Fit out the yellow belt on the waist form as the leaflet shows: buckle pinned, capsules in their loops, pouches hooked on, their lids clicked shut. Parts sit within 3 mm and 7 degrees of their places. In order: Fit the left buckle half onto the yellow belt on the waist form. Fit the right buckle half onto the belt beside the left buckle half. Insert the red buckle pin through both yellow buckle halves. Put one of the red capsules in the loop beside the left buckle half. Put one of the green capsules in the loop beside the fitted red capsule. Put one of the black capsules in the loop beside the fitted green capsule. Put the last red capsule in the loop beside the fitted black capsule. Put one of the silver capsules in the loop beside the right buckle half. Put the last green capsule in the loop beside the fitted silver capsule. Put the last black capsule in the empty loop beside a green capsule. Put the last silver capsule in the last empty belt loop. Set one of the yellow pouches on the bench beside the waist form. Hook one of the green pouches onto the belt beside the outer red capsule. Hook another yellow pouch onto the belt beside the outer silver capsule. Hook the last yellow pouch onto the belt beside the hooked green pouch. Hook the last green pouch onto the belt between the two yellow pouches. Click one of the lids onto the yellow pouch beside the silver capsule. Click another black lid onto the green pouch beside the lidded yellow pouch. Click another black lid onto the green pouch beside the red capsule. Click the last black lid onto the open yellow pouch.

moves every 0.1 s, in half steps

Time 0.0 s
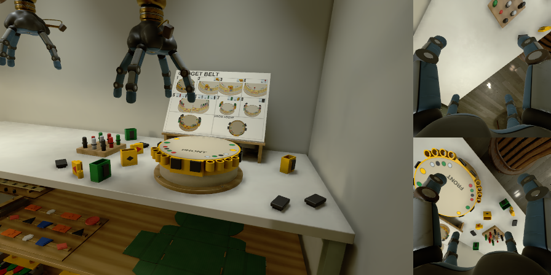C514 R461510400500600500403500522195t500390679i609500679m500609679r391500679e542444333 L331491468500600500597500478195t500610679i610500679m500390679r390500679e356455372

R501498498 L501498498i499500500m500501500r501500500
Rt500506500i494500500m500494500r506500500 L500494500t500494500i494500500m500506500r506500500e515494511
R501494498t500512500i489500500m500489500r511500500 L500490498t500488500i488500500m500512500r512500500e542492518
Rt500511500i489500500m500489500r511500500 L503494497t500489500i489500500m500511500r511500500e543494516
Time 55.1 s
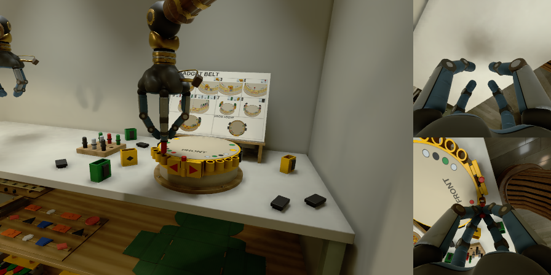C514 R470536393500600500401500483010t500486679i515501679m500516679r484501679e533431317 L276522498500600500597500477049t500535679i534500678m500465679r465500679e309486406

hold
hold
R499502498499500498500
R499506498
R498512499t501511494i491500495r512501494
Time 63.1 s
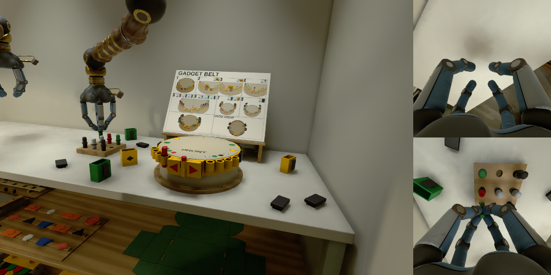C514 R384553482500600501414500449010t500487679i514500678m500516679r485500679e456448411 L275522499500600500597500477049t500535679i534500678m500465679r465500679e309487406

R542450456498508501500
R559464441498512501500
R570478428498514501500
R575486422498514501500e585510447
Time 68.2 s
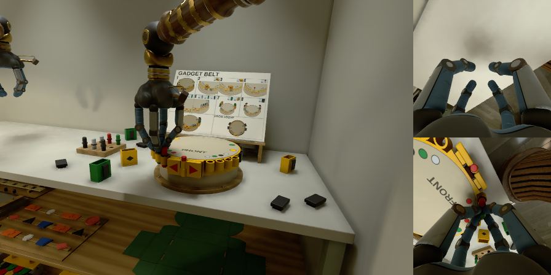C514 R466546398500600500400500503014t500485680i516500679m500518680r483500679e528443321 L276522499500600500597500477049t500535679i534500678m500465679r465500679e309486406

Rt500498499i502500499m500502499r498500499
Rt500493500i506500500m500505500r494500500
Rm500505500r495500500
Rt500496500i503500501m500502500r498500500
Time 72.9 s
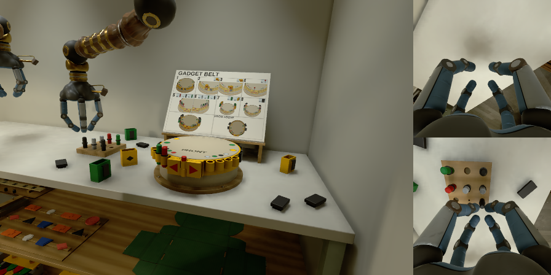C514 R377550461500600500414500448024t500478679i522500679m500522679r478500678e462453406 L275522499500600500597500477049t500535679i534500678m500465679r465500679e309487406

R501526498
R501532498
R501530498
R501526498
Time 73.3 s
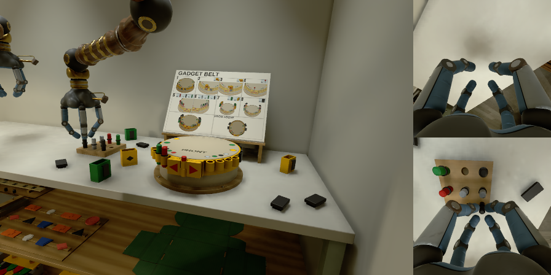C514 R377557461500600500414500448024t500478679i522500679m500522679r478500678e460456405 L275522499500600500597500477049t500535679i534500678m500465679r465500679e309487406

R501522498t500503500i497500500m500497500r502500501
R501514498t500505500i495500500m500495500r504500501
R501506498t500505500i495500500m500494500r505500500
Rt500505500i495500500m500494500r506500500
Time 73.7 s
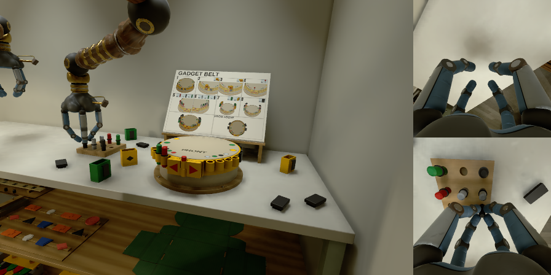C514 R377560461500600500414500448015t500483679i517500679m500518679r482500679e458457404 L275522499500600500597500477049t500535679i534500678m500465679r465500679e309487406

Rt500505500i495500500m500494500r506500500
Rt500501500i497500500m500499500r501500500
Rt500505497i493500496m500492495r508500495
Rt500509494i486500491m500485491r514500491
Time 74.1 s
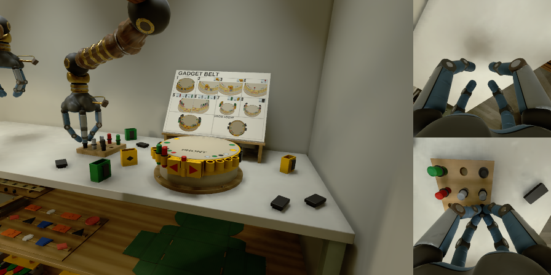C514 R377560461500600500414500448012t500484680i516500680m500516680r483500680e459457404 L275522499500600500597500477049t500535679i534500678m500465679r465500679e309487406

R501490498t500513492i482500488m500480488r519500488
R501474498t500512493m500481489e504486509
R505454495500502500500i483500490e515478510
R513440488500504500500m500482489
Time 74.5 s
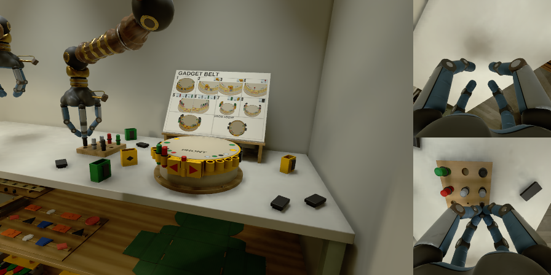C514 R377553460500600500414500449010t500485678i514500678m500515679r485500679e461455405 L275522499500600500597500477049t500535679i534500678m500465679r465500679e309487406

R529440478500508500500
R548448469500512500500
R567464456498516501500
R579478446498518501500e577502455
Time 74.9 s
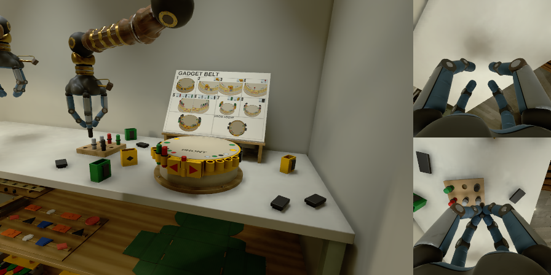C514 R389543453500600501409500458010t500485678i514500678m500515679r485500679e474453400 L275522499500600500597500477049t500535679i534500678m500465679r465500679e309487406

R584484441498520501500e579502448
R588486440498522499500
R588488440498522499500
R586486440498522499500
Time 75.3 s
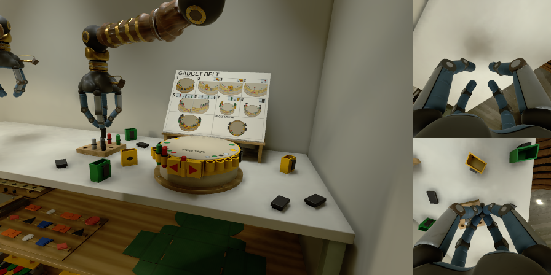C514 R408540440500600501403500474010t500485678i514500678m500515679r485500679e493454386 L276522499500600500597500477049t500535679i534500678m500465679r465500679e309487406

R586486440498522499500
R586488440498522499500
R588488440498522499500e563490424
R588486440498522501500e560484420
